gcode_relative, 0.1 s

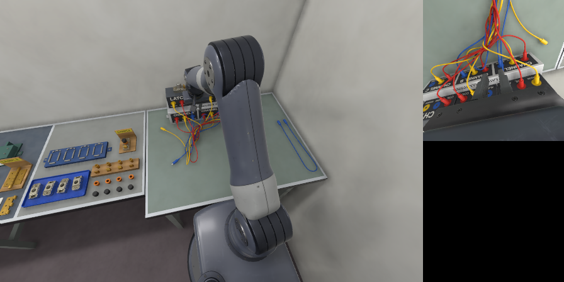R 627 86 163, 27 0 -96, -1 100 0, 24. Base. Camera 12 139 753, 56 -12 -82, -20 -98 0

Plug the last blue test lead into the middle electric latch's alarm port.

G91 G1 X-4.0 Y-24.5 Z-1.9
